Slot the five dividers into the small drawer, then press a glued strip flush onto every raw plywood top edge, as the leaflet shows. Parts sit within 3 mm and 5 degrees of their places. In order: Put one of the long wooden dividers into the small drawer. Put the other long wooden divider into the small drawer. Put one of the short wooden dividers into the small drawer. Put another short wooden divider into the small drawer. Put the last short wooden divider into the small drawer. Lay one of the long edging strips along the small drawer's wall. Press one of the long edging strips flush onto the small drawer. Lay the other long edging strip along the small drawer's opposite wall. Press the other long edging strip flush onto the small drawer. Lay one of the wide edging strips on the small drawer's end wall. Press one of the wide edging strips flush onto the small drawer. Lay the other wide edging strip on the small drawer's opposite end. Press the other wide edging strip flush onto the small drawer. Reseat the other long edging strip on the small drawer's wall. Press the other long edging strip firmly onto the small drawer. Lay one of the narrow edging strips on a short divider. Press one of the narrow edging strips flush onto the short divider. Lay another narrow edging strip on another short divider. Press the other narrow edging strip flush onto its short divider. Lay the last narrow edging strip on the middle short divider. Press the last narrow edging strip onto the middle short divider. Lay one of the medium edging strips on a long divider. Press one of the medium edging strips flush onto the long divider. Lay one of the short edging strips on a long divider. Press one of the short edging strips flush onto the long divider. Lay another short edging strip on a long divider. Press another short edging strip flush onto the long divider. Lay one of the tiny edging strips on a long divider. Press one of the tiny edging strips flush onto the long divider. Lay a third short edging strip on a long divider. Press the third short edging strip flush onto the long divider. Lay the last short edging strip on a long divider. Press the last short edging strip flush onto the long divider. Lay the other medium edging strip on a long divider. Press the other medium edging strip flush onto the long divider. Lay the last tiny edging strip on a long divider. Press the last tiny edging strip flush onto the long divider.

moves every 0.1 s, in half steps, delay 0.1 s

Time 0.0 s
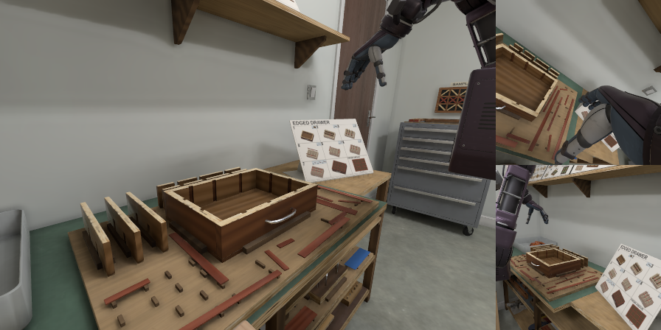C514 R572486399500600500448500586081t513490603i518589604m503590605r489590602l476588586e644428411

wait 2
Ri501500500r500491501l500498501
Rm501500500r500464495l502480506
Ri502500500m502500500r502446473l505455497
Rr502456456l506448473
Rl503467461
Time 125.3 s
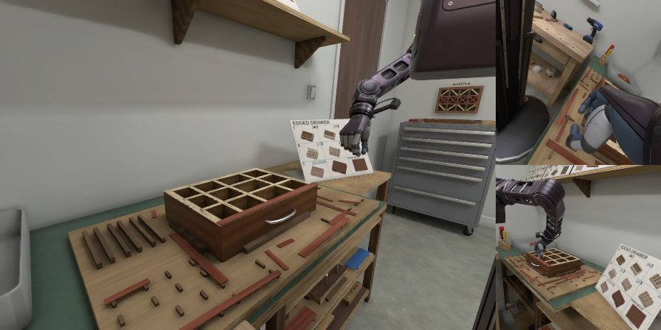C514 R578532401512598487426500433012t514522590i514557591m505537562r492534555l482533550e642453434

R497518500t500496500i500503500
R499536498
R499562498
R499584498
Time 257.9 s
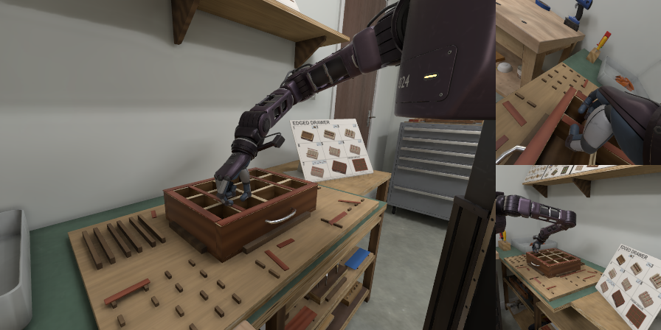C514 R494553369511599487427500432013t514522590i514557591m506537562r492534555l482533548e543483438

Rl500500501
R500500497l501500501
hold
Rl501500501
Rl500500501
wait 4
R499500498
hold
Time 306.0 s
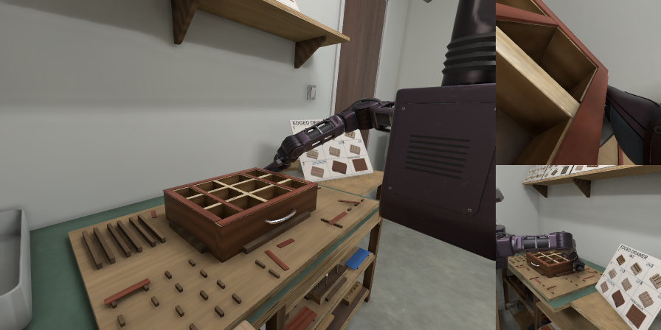C514 R519576455500600500429500571013t514522590i514557591m505537562r491533555l482533550e599505440

R480500517
R478502518
R478502518
R480502517
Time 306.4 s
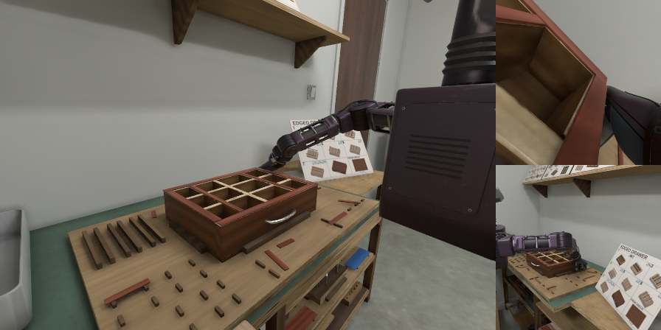C514 R516576458500600500429500571013t514522590i514557591m505537562r491533555l482533550e596506439

R480502517e481498494
R480502519
R480502519
R478502518
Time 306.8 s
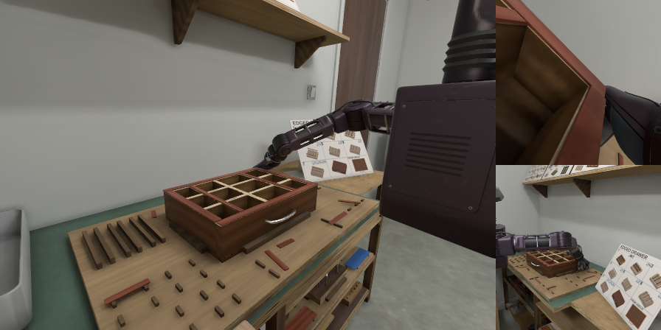C514 R512576463500600500429500571013t514522590i514557591m505537562r491533555l482533550e591507438

R480502517
R480502517
R481502518
R480502519i499502502
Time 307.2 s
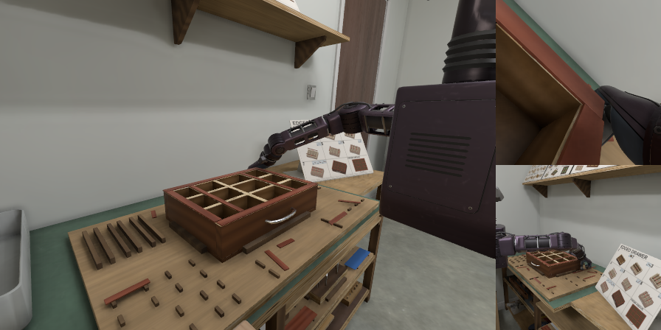C514 R508576467500600500429500571013t514522590i514557591m505537562r491533555l482533550e587509437

R480502517
R480502514
R489502508
R495502503
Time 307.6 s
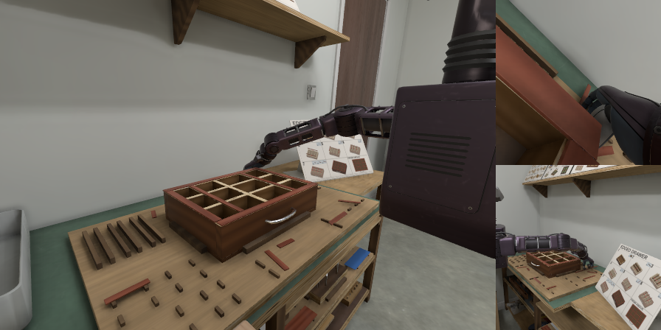C514 R505576470500600500429500571013t514522590i514557592m505537562r491533555l482533550e583510436

R500500500
R500496500
R499490498
R499482498
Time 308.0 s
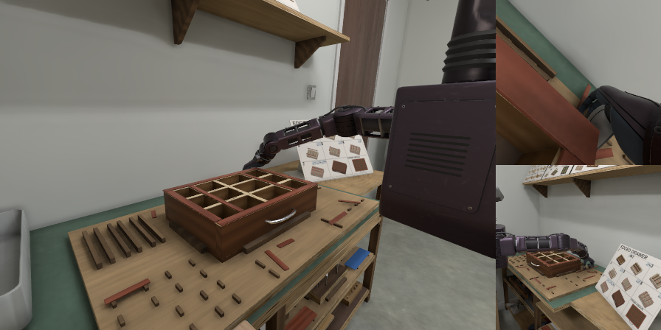C514 R504576470500600500429500571013t514522590i514558593m505537562r491533555l482533550e583511435

R500478497i500500499
R500480497i500498498
R500488497
Ri500499499
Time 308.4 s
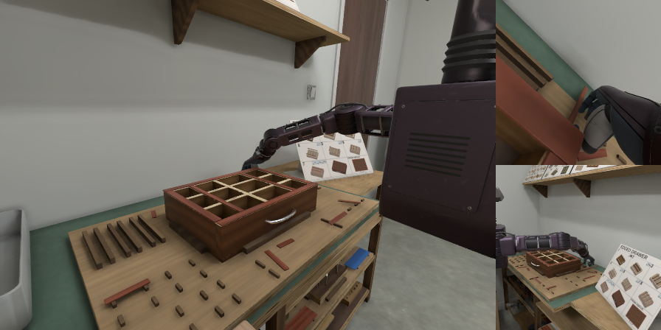C514 R504572470500600500429500571014t514521590i514558592m505537562r491533555l482533550e583509436

hold
hold
R499484498
R499466498e504478499
R500444497e503464500
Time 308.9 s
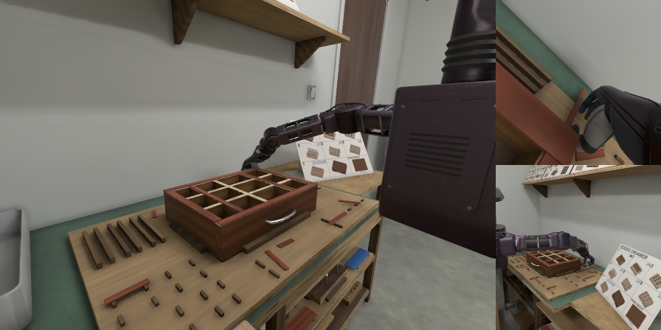C514 R504570470500600500429500571013t514522590i514558591m505537562r491533555l482533550e584508436

R499428496e504458499
R499422496e509460499
R499426498e508464497
R499442498e507470495
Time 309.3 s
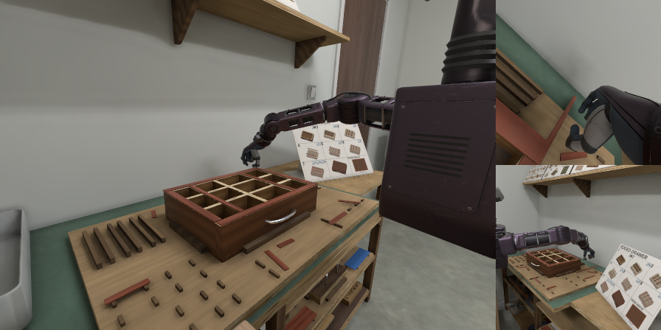C514 R504557470500600500429500571013t514522590i514558591m505537562r491533555l482533550e585500435

R499460498
R500478497
R500492497
hold
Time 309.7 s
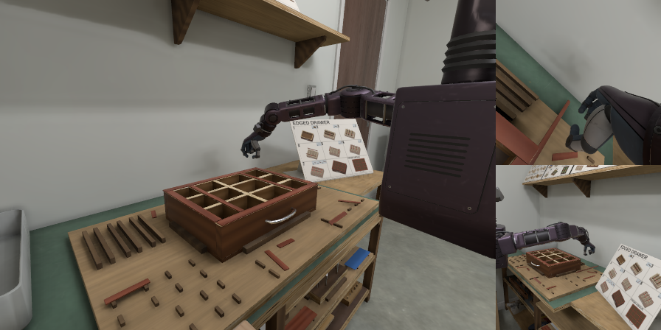C514 R505550470500600500429500571013t514522590i514558591m505537562r491533555l482533550e586496435

hold
B500499503
B499498510
B499495521
B498492532
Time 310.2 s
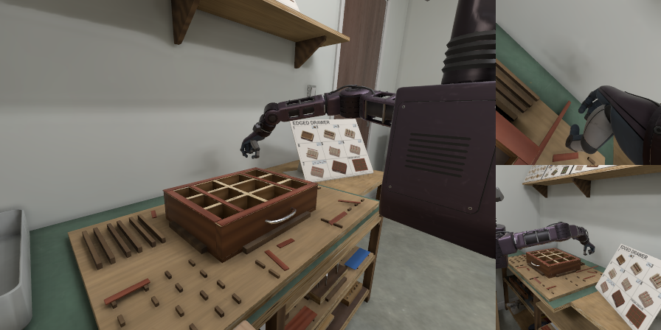C514 R502550469500600500428500569013t514522590i514558591m505537562r491533555l482533550e583496435

B498489543
B497487553
B497485562
B497483568
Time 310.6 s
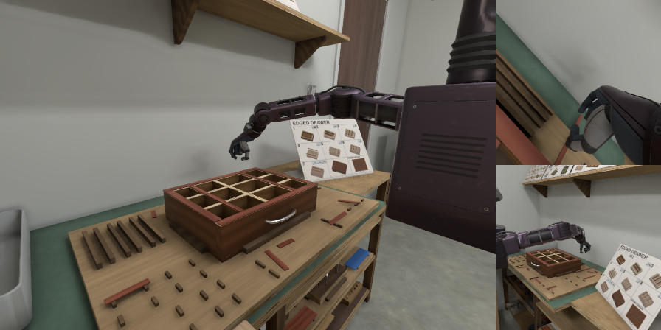C514 R489550458500600500419500559013t514522590i514558591m505537562r491533555l482533550e573496435

B497482574
B496481579
B496480581
B496479584
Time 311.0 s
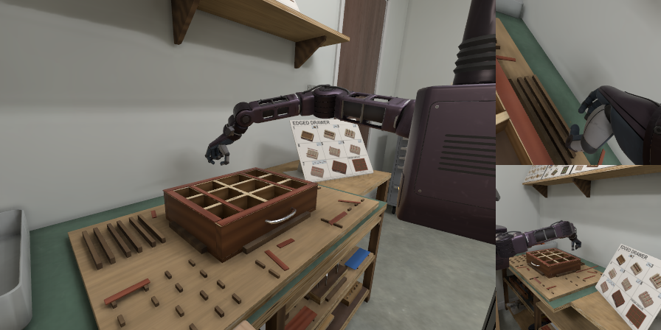C514 R470550437500600500409500541013t514522590i514558591m505537562r491533555l482533550e557496432

B496480583
B496480581
B497481578
B497482573
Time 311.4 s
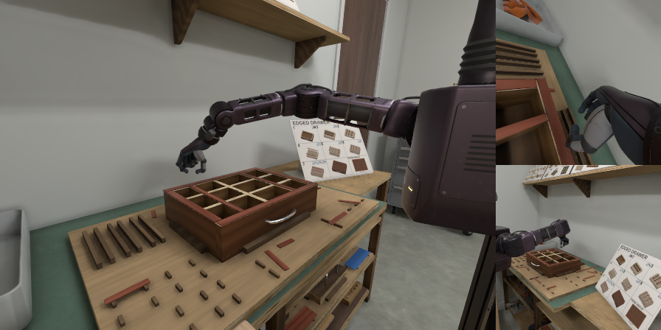C514 R457550413500600500402500520013t514522590i514558591m505537562r491533555l482533550e544496427

B497484566
B497486558
B497488549
B498490540
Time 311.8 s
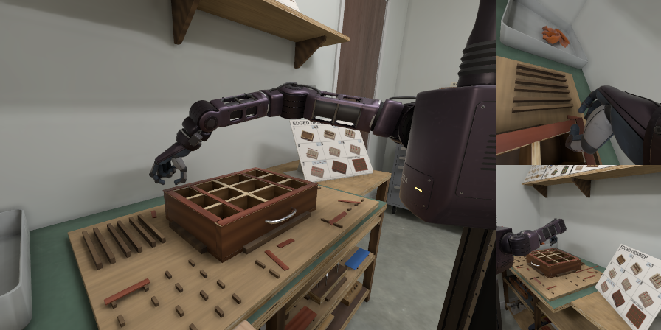C514 R449550386500600500400500499013t514522590i514558591m505537562r491533555l482533550e530496418

B498493529
B499496518
hold
hold
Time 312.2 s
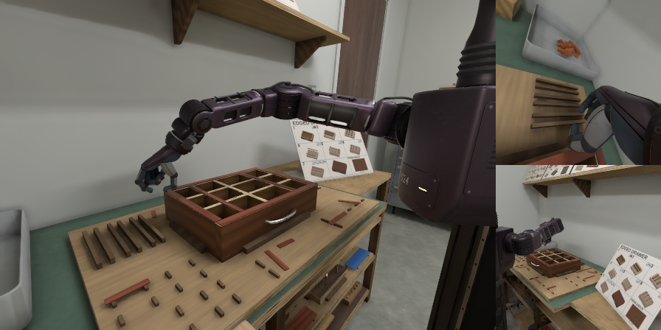C514 R448550377500600500400500492013t514522590i514558591m505537562r491533555l482533550e527496415

hold
hold
R503498500
R512498514500496500500
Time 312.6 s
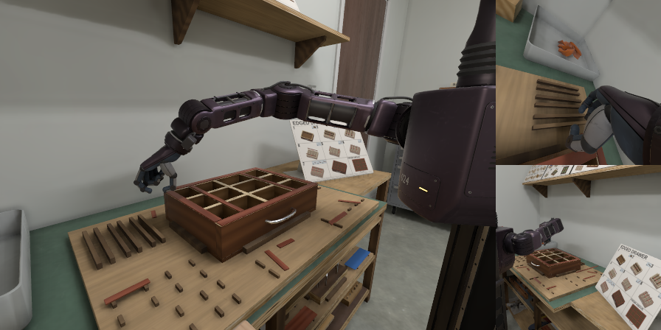C514 R448550376500600500400500492013t514522590i514558591m505537562r491533555l482533550e527496415

R522500531498492501500
R536500558497488500500
R547500577496484498500
R558500596494480499500e561502604
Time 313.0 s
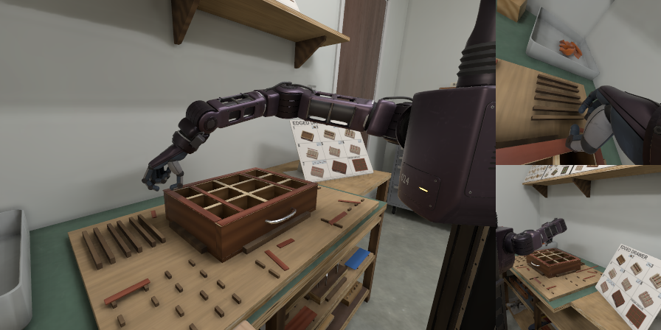C514 R453550384500600499401500486013t514522590i514558591m505537562r491533555l482533550e533496428

R565502606494478499500
R568502609493478497500
R568502609495476496500
R567502607495476496500
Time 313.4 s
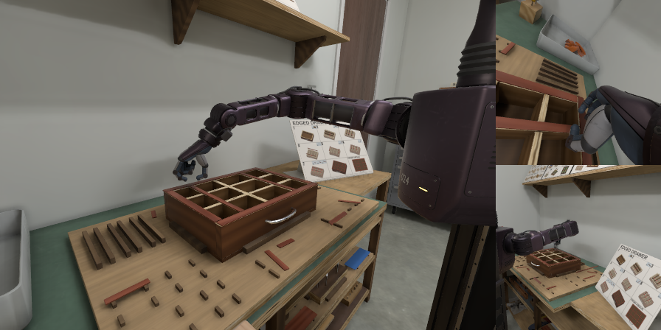C514 R464550403501600495404500473013t514522590i514558591m505537562r491533555l482533550e544498444

R568504609495476496500
R567504607495476496500e577522553
R566502610495476496500e570522543
R565502608496476498500e563516534
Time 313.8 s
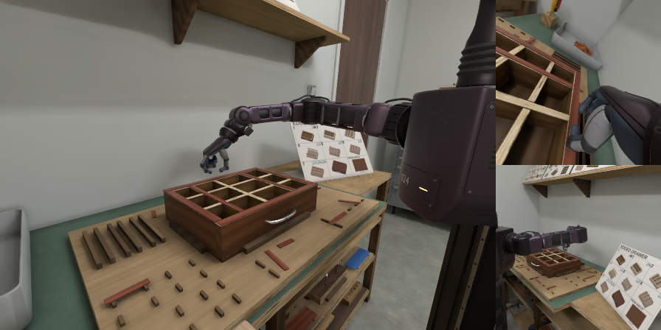C514 R478551425504600492409500458013t514522590i514558591m505537562r491533555l482533550e560503457

R565504608496476498500
R565508608495476496500
R565516608497478495500
R564530604497478495500
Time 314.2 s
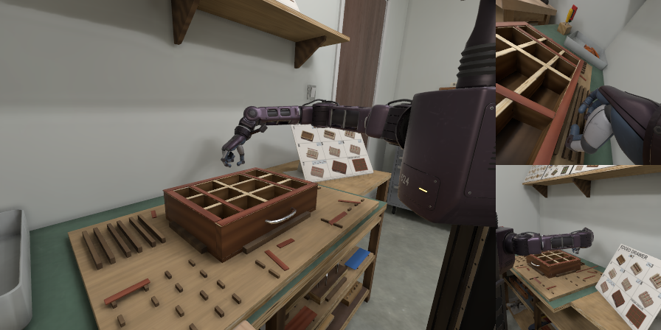C514 R491552447507599489417499444013t514522590i514558591m505537562r491533555l482533550e572507463

R558544596498478497500
R545562574498482497500
R530572550500488497500
R517564524
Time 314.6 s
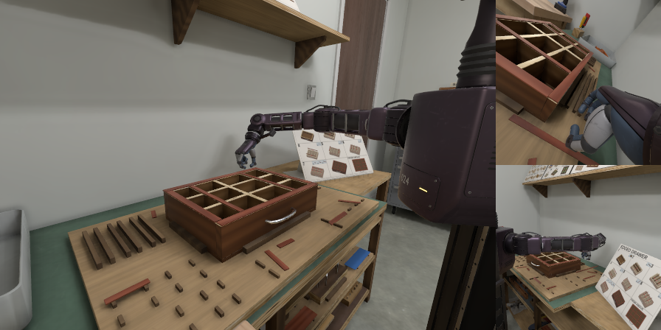C514 R503561466511599487426499433013t514522590i514558591m505537562r491533555l482533550e574512464

R506546508502498499500
R502524499
hold
hold
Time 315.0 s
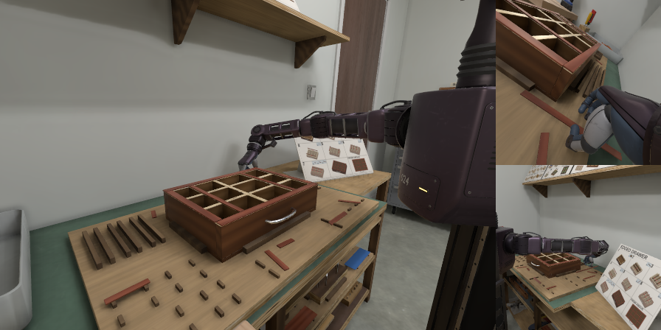C514 R505571470512598487428500431013t514522590i514558591m505537562r491533555l482533550e571516463

R502498499
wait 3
R499508498500498500500
R497518500e481504494
R497524500
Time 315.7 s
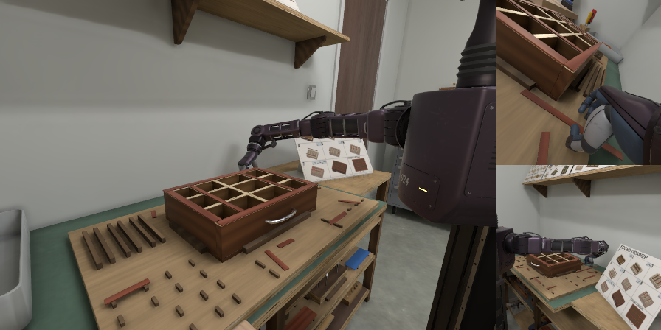C514 R505572470512598488428500430013t514522590i514558591m505537562r491533555l482533550e570517462

R499522498
R500516497
R500508497
hold
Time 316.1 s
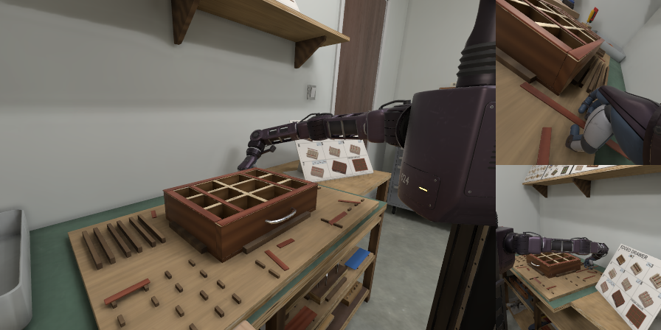C514 R504576470512598488429500430013t514522590i514558591m505537562r491533555l482533550e569518461

R502500499
Rt501504500i501495500
hold
R500498497
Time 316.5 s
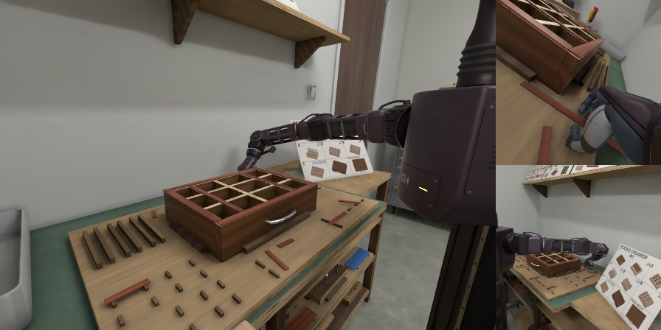C514 R504577470512598488429500430012t514522590i514557591m505537562r491533555l482533550e569518461

Rt500502500i500495500
Rt500502500i500495500
Ri500495500
Rt500502500i501495500
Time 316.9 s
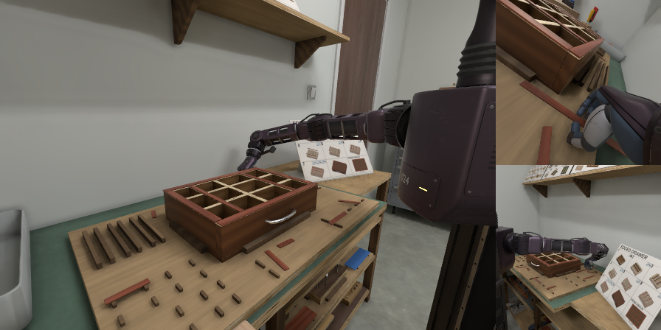C514 R504577470512598488429500430005t515526590i515550592m505537562r491533555l482533550e569518461

Rt500503500i501495500
Rt500499500i500499500
Rt500502498i500498498r500500499l500500499
Rt501505497i501496496m500500497r500500497l500500498
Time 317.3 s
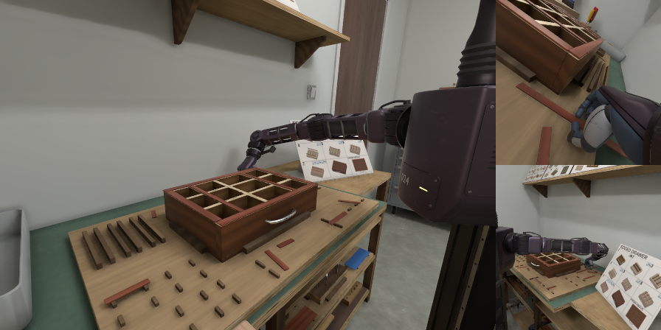C514 R504577470512598488429500430003t515526591i516547592m505537562r491533555l482533550e569518461

hold
R500496497t501506498i501495498l501500498
R500488497t500506498m500500497r500500498l501500498
R500478497r500500498
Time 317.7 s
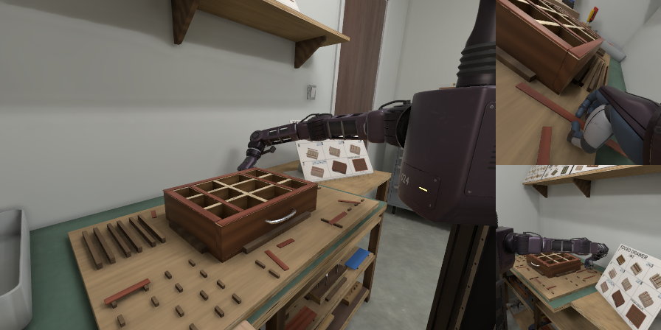C514 R504576470512598488429500430003t515527590i516547591m505537559r491533553l482533548e569518461

R502468499m500500497r500500498l500500498
R502462499
R502460499m500500498r500500498l500500498
R502466496
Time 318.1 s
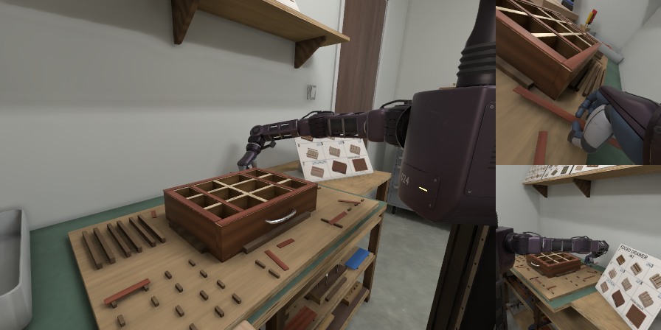C514 R504569470512598488429500430003t514527590i516547592m506537556r492533550l482533545e570515462

R500478497m500500498r500501498l500501498
hold
hold
hold
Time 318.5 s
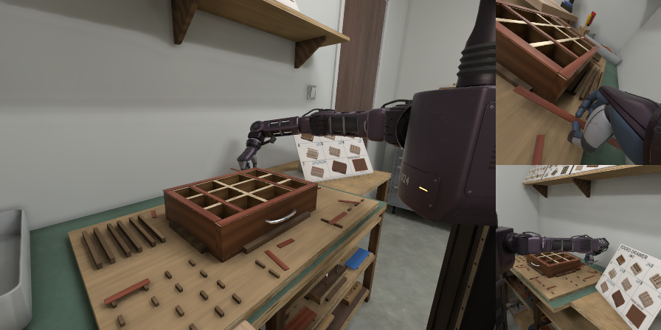C514 R504567470512598488429500430003t514527590i516547592m506537554r492534548l482534544e571514462

Rt501505498m500501499r500501499l500501499
hold
hold
R503478498
R501454494
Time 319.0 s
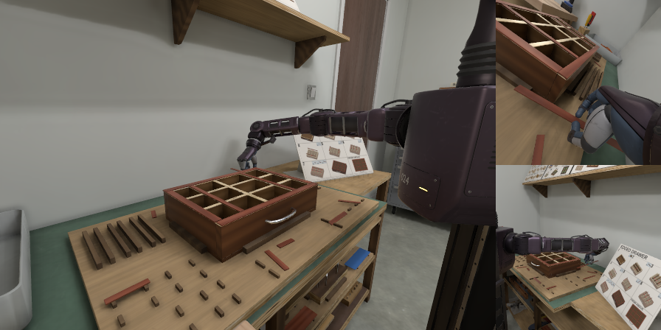C514 R504567470512598488429500430003t515527591i516547592m506538553r492535548l482535543e571514462

R500426483r500501499
R498414462
R492432423500502500500e526470509
R486462387499504498500e522478507
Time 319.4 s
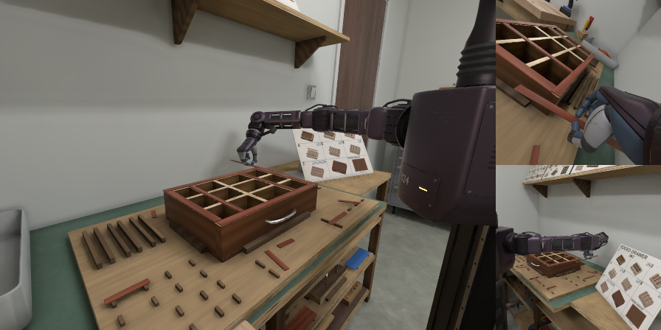C514 R503552465512599488428500430003t515527591i516547592m506538553r492536547l482535543e575508464

R485488368496506498500
R484498364497506500500
R483500365497506500500
R482500361497506500500
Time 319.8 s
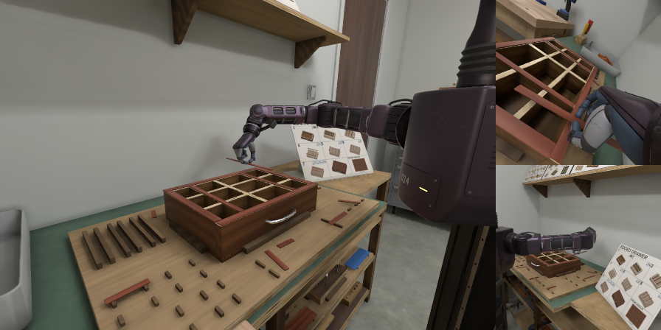C514 R500550443513598487426500433003t515527591i516547592m506538553r492536547l482535543e576507464

R482502361497506500500e462486485
R483502362497506500500
R485504376497506500500
R488510390
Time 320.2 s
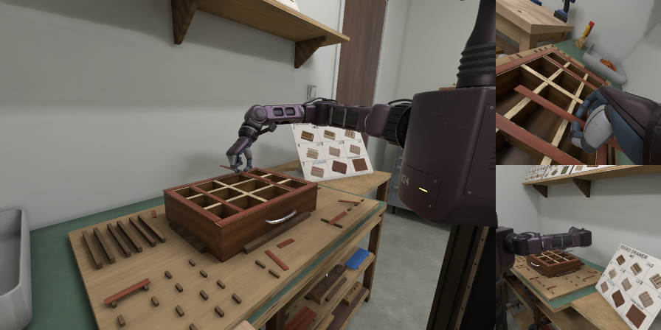C514 R496550416513598485424500436003t515527591i516547592m506538553r492536547l482535542e569505462

R490516421497504500500
R494516450
R498512477
hold
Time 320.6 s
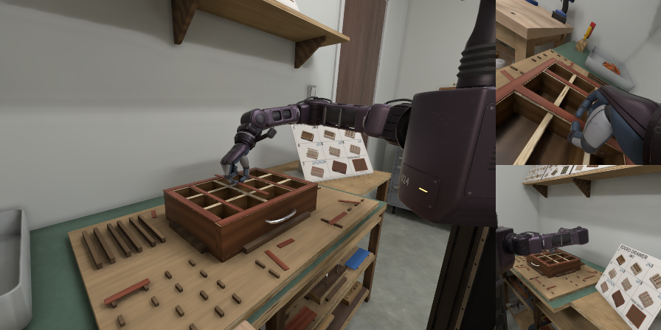C514 R494553399513598484422500438003t515527591i516547592m506538553r492536547l482535542e561504458

R500500497
hold
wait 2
R502502499500498500500
R502506499
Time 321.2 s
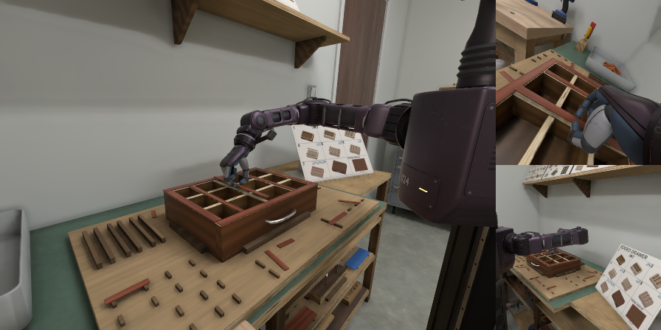C514 R494553398513598483422499438003t515527591i516547592m506538553r492536547l482535542e561504457

R500506497500498500500
R499506498500496500500
hold
hold
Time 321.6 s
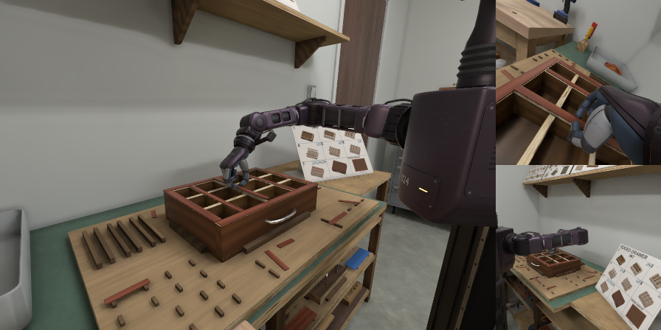C514 R494555398513598483423500436003t515527591i516547592m506538553r492536547l482535542e560505457

hold
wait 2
Rt502506497
R502498496503502500500
R502502496
